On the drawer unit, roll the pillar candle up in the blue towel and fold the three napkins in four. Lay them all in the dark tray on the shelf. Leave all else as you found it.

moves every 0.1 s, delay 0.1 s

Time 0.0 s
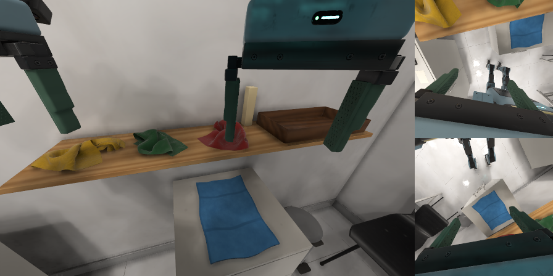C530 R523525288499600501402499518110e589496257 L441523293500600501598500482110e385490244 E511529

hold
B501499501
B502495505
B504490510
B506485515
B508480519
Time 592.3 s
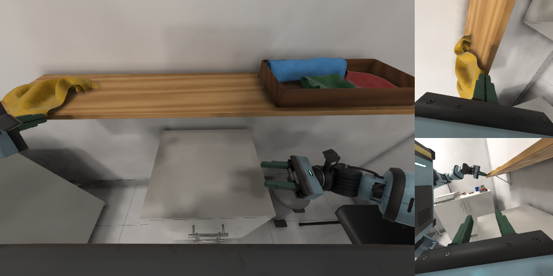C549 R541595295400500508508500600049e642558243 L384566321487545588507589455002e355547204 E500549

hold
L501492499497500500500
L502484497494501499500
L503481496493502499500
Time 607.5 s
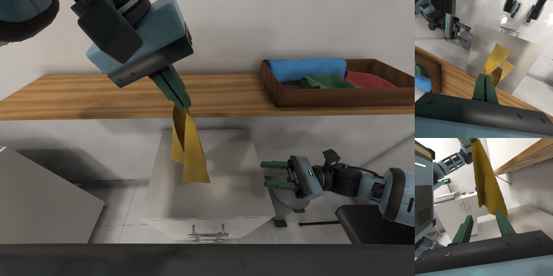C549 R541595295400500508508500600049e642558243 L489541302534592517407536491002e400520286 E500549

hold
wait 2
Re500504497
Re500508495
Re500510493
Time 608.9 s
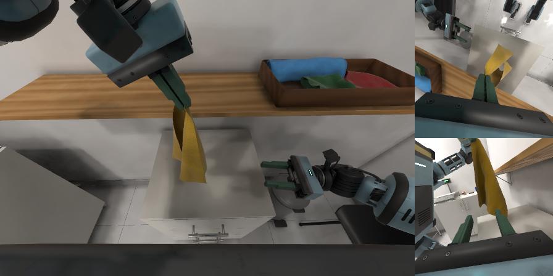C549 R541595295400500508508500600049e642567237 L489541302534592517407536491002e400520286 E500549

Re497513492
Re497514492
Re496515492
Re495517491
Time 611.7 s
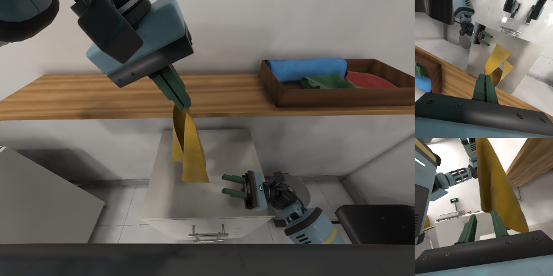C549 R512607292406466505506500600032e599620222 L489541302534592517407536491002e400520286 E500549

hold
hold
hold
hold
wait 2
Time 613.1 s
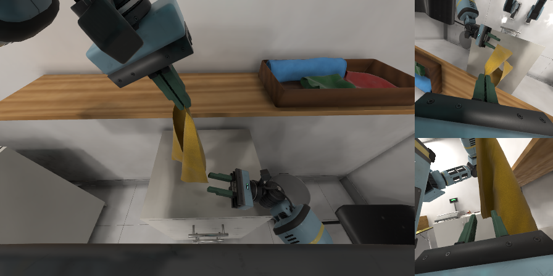C549 R500603292406467505505500600032e594622225 L489541302534592517407536491002e400520286 E500549

R490497500
R497500500
R500500500
hold
hold
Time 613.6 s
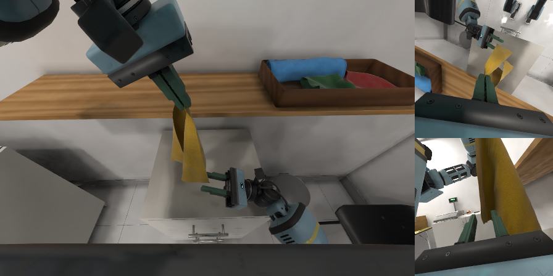C549 R496602292406467505506500600032e592623227 L489541302534592517407536491002e400520286 E500549

hold
R500500500500500500494
hold
R500500500500500500494
hold
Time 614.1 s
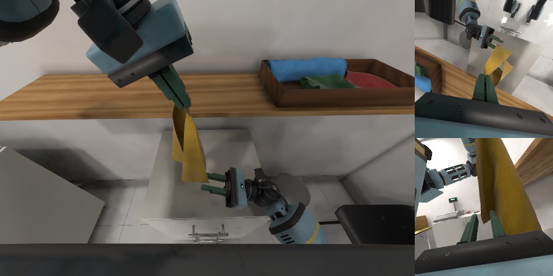C549 R496602292406467505506500600026e592623227 L489541302534592517407536491002e400520286 E500549

R500500500500500500494
hold
R500500500500500500495
hold
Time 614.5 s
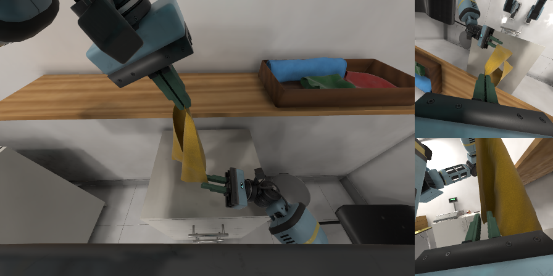C549 R496602292406467505506500600014e592623227 L489541302534592517407536491002e400520286 E500549

R500500500500500500497
hold
R500500500500500500497
hold
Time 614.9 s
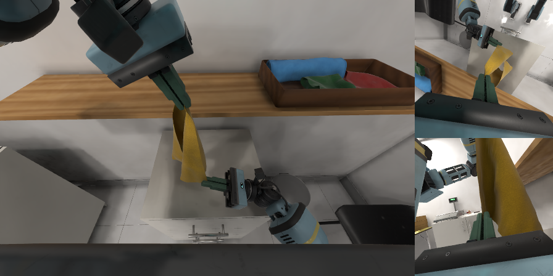C549 R496602292406467505506500600003e592623227 L489541302534592517407536491002e400520286 E500549

hold
hold
hold
R500500500500500500504
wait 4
R511496500500500495500 L500503498497494498500
R521492500499499491500 L501506497494488496500
R526490500499499489500 L502508497493487495500
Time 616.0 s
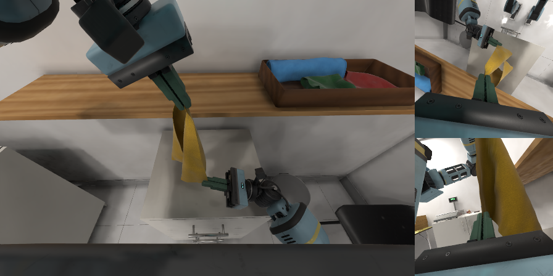C549 R498601292405470505506500600002e595622227 L489541302535592516408537488002e400520286 E500549

R526490500500499489500 L502508497492487495500
R525490500500499489500 L502508497492486494500
R525490500500499489500 L502507497493486494500e492504497
R526490500499499489500 L501507497493486495500e493501496
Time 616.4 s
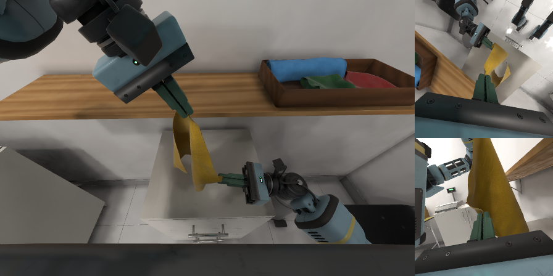C549 R509597292401486504504499600002e611612230 L490545300539591514416541465002e397523285 E500549

R526490500499499489500 L502507497493487495500
R526491500499498489500 L502508497492487495500
R526490500500498489500 L502507497492486495500
R523490500500499489500 L503509497492487495500
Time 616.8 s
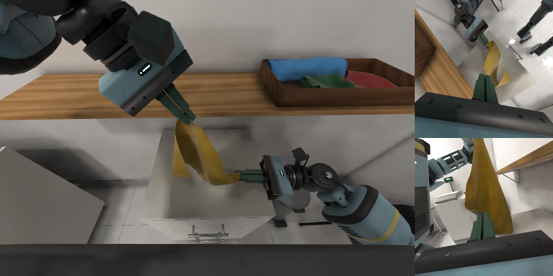C549 R522591293400505502502500600002e627597233 L491548299544589513431543442002e394524284 E500549

R520491499500499489500 L504510496492488495500
R519491499500499488500 L505511496492489495500
R519491499500499488500 L505511496492489495500
R520491499500499488500 L505511496491489495500
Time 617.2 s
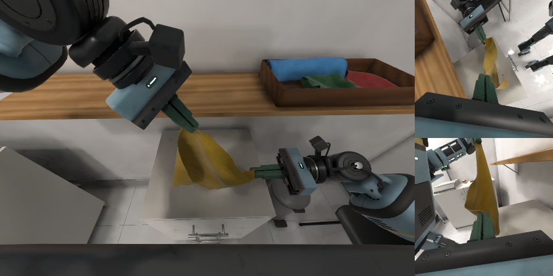C549 R531587292403522501501499600002e636584234 L493552297549587511446540426002e393528284 E500549

R520491499500499489500 L505511496491489495500
R520491499500499489500 L505510496491489495500
R520491499500499488500 L505511496492489495500
R520491499500499488500 L505511496492488495500
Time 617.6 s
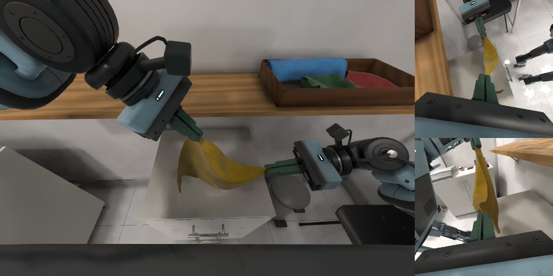C549 R539583292407536500500499600002e640575234 L495556296553584508460533415002e392531284 E500549

R520491499500499489500 L505511496491488495500
R520491499500499489500 L505511496491489495500e496505498
R521491499500500488500 L505511496492489495500
R520493499501500487500 L506513496492491495500
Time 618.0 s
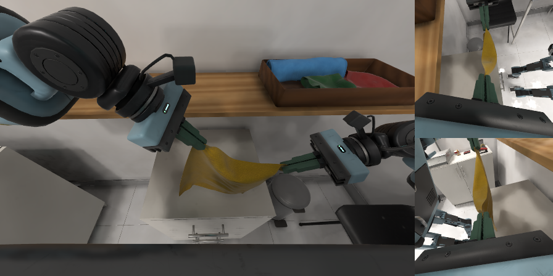C549 R548580292415552499499499600002e643565234 L497562294558581507478524405002e390534284 E500549

R520496498501500486500 L508517495492493495500
R520496498502500485500 L509517496493493495500
R520497499503500485500 L509517496493493496500
R520497499502500485500 L508517495492493496500
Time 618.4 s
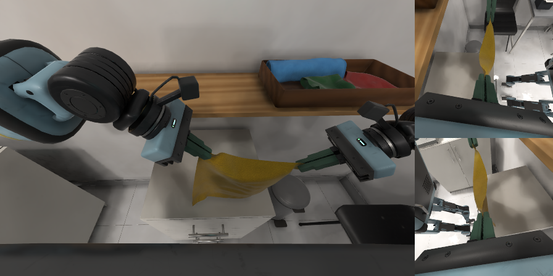C549 R557577291427568501499497600002e645558234 L501569292563577506492514401002e390539284 E500549

R519497499502500486500 L507516496493494496500
R512497499502500492500 L504510498496496497500
L502504499
R500500500500500500500
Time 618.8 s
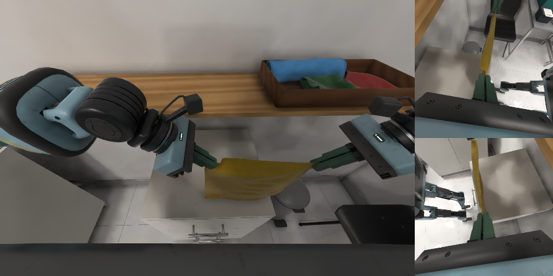C549 R564576291441581504498494600002e645555234 L504575291567574504501505400002e390544285 E500549

hold
hold
hold
hold
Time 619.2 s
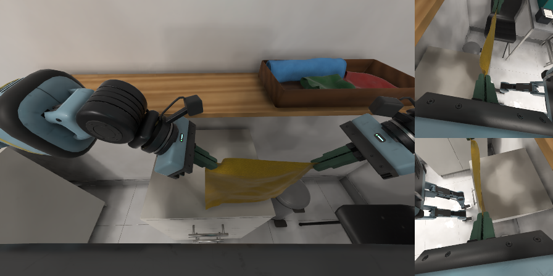C549 R564576291441581504499494600002e645555234 L504575291567574505501505400002e390545285 E500549

hold
hold
hold
hold
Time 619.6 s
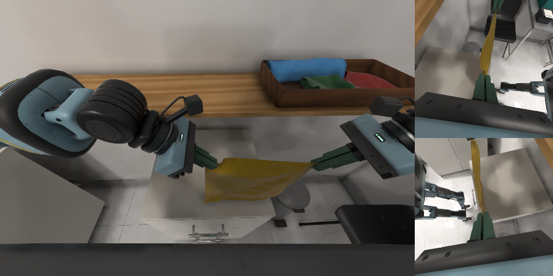C549 R564576291441581504498494600002e645555234 L504575291567574505501506400002e390545285 E500549

hold
hold
hold
hold
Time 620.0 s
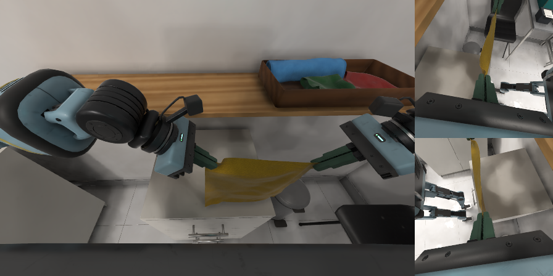C549 R564576291441581504498494600002e645555234 L504575291567574505501506400002e390545285 E500549

hold
hold
hold
hold
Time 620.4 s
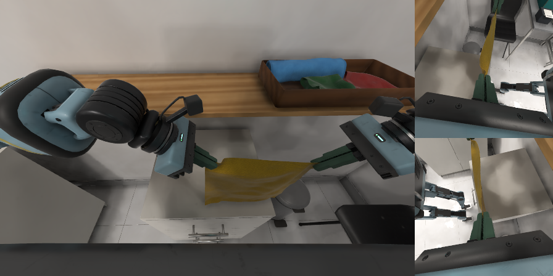C549 R564576291441581504498494600002e645555234 L504575291567574505501506400002e390545285 E500549

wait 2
R502506501501500500500 L501505501
R504512502 L503511502502500500500
R505514503502500500500 L504514503
R504514504503500500500 L504514504503500500500e503503502
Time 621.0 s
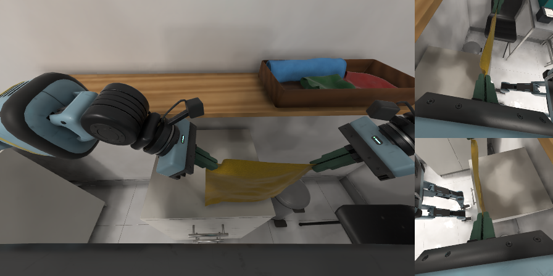C549 R565578292441580504498493600002e645554233 L504577291567574506501507400002e391546285 E500549

R502518509507500500500 L503517510506500500500
R501522514510500500500 L501522515510500500500
R500524517512501500500 L500524517512499500500
R500524518512501500500 L499524518512499500500
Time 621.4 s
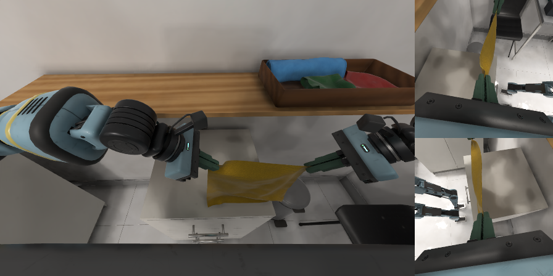C549 R566587296441579513498482598002e646551229 L505586296567573514501518402002e392551285 E500549

R500521519511500500500 L500522519511500500500
R500520521511500500500 L500521522511500500500
R499520522511500500500 L500521523510499500500
R500521523511501500500 L500520523510500500500
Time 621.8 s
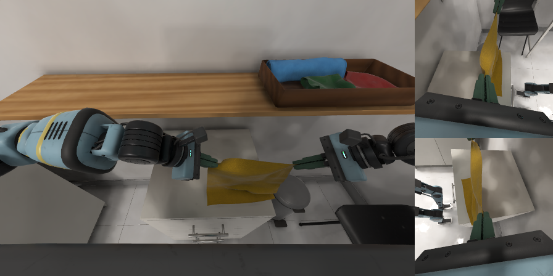C549 R566597305441576527498466594002e646557230 L505596305567570526501534406002e392557284 E500549

R500524526510501500500e495521508 L500523526511500500500
R500527530510500500500 L500527530511500500500
R499528533511500500500 L500529533510499500500
R500528532511501500500 L500528532510499500500e506516499
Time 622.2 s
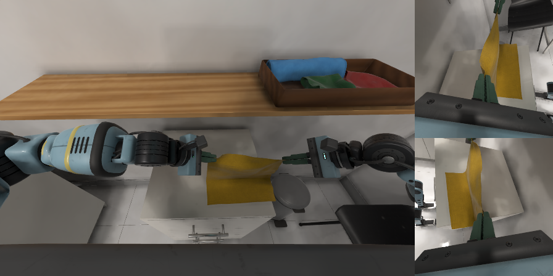C549 R566606315440572536498454589002e644565233 L505605315567566535501546411002e393563284 E500549

R500523527508501500500 L499524527509500500500
R500518522506500500500 L500518522506500500500
R500515521505500500500 L500516520505500500500
R500515521505501500500 L500516520505499500500
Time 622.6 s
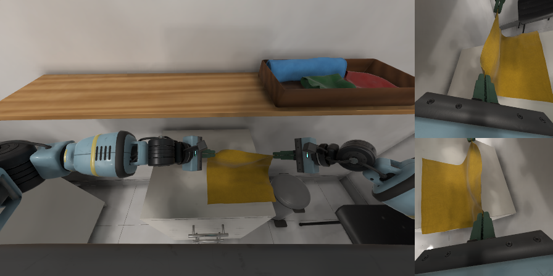C549 R565617328440566545498442582002e638578238 L505616328566561543500557418002e396570284 E500549

R500516520505501500500 L499517519505499500500
R500515518504500500500 L500515518504500500500
R500509511503500500500 L500509511
L500503504501500500500
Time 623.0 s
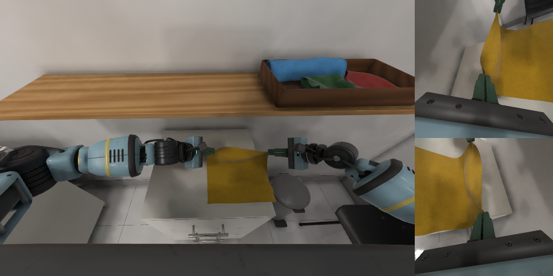C549 R565623335440563549499438578002e634584240 L505622335566558547501562422002e398573284 E500549

R501500500
hold
hold
hold
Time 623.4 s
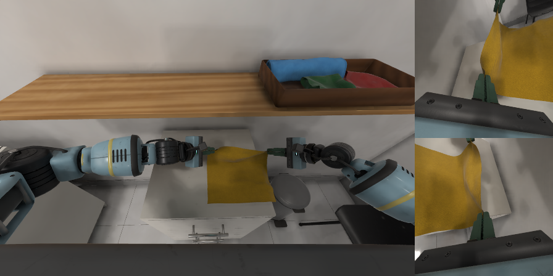C549 R565624336441563550499437577002e634584241 L505623336566558547501563422002e398573284 E500549

R500498491 L500498491
R501497481 L499496482
R501497477 L499495478
R501498477 L499497477
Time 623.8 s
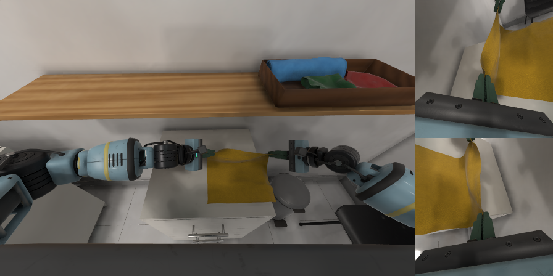C549 R566623331441563551499437577002e636582238 L505622331566558547501563422002e397575282 E500549

R501501477 L500500475
R500504477499500500500 L500504474499499501500
R500506476498500500500 L500505473499498502500
R500507476 L500506473499498502500e499509494
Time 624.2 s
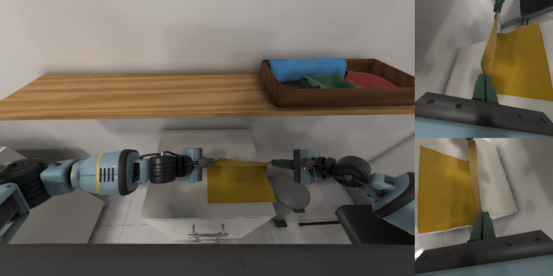C549 R566624321441563550499437578002e640576231 L505622320565559548501562422002e394579279 E500549

R500510477 L500511474499498502500
R500514479499500500500 L500516476499498503500
R500516479498500500500 L500518477498498503500
R500515480 L500517478498498503500
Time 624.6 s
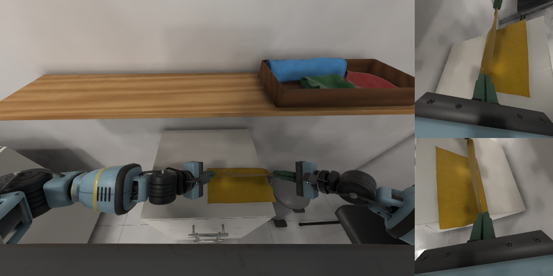C549 R566629311441564549499439579002e643571226 L505628309561562549501561421002e395584275 E500549

R500514483499500500500 L500516481499498503500
R500513487498500500500 L500514485499498503500
R500512489 L500513488499498503500
R501511490 L500512488499498503500
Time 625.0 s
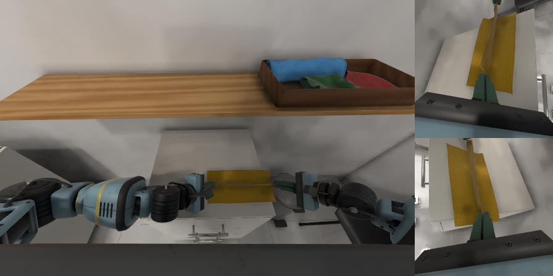C549 R566635304441565547499441580002e644569224 L505634302557566549501559420002e396590272 E500549

R501510489 L500511488
R500509489501500500500 L500510488500499502500
R500509489502500500500 L500509489500498502500
R500508490503500500500 L500508490500498502500
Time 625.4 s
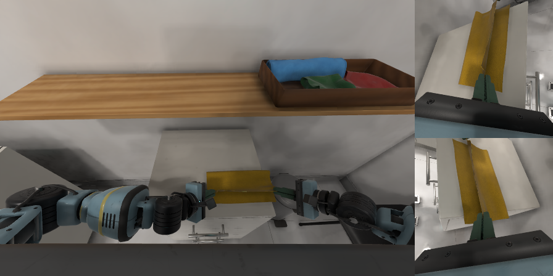C549 R566639300441565548499440580002e644568222 L505639296554568550501559419002e398594270 E500549

R500505493 L500504494
L500501498
hold
hold
hold
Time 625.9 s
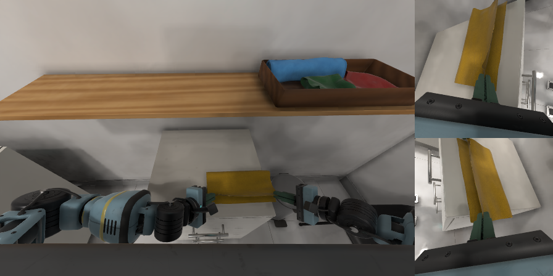C549 R566641297440564549499438579002e644568220 L505640294552568551501559419002e399597269 E500549

L500500500
hold
R500500498502500500500 L500501498
R500500497504501500500 L500501496501500500500
R500500496505501500500 L500500495
R500500496505500500510 L500499496501500500510
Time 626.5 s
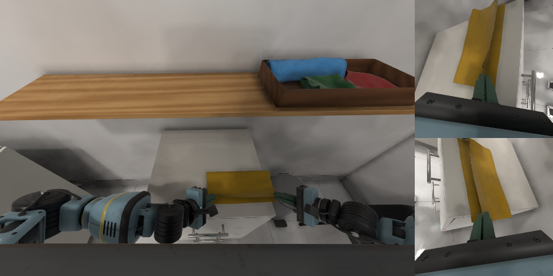C549 R566641296441562552499435576002e644568219 L505641293553568551501560420002e399597268 E500549

R501499498503500500508 L500499498501500500507
R501499500501500500512 L500499499500500500509
R500499500 L500499500
R500499500500500500513 L500498500500500500507
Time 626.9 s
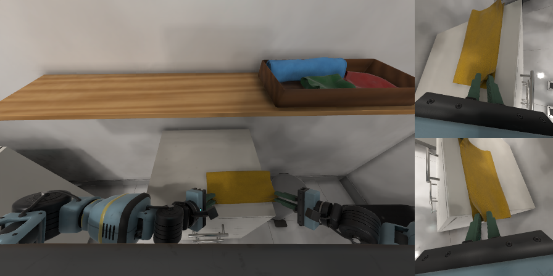C549 R566641295441560554499433574018e644569217 L505640293553568551501560420015e399598268 E500549

L500498500
R500499500 L500498500
hold
hold
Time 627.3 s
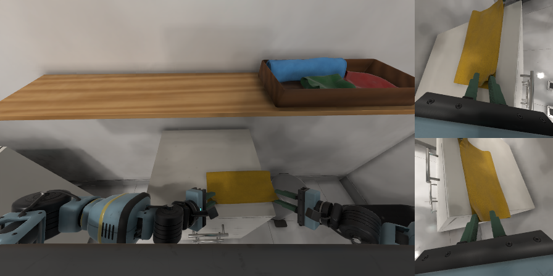C549 R566640295441560554499433574026e644569217 L505639292553568551501560420022e399598268 E500549

hold
R501499499 L499499499
R505496496499500500500 L496496497e497496502
R508493494498500500500 L494493495
R509492494 L493491494499500500500
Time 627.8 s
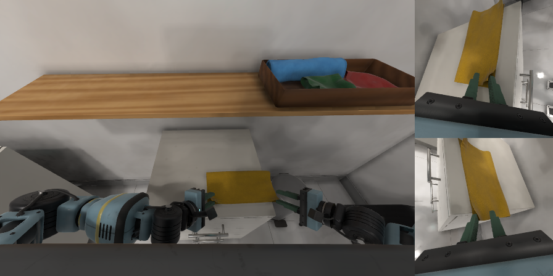C549 R568639294441561553499433575026e645566217 L504638292553568552501560420022e399597268 E500549

R509493494499500500500 L493492494
R509494494499501500500 L494493495
R507495495499501500500 L495494496
R503496496499500500500 L496495497499500500500
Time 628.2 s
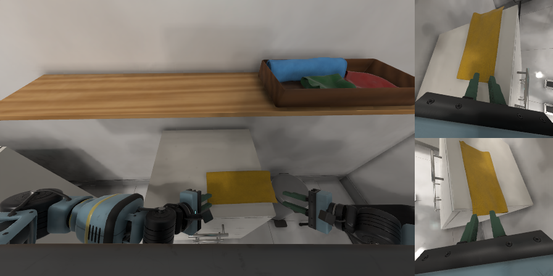C549 R572636292441561552499435576026e646557218 L501634289553568551501559420022e396595268 E500549

R501498498499499500500
hold
hold
R500500500
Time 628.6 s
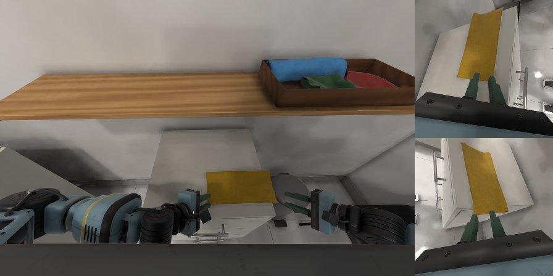C549 R572635291440562551499436577026e647553219 L501634289553569550501559419022e395594267 E500549

R500500500
R502502501499501500500
R507505503498503499500
R513507505496506499500
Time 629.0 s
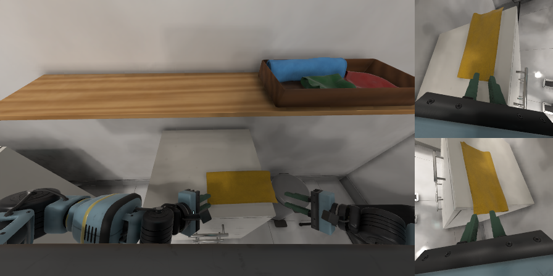C549 R573636291441563551499436577026e647553219 L501634289553569550501559419022e395594268 E500549

R518510506494509499500
R522514507492511499500
R526516508491512499500
R529518508489514499500
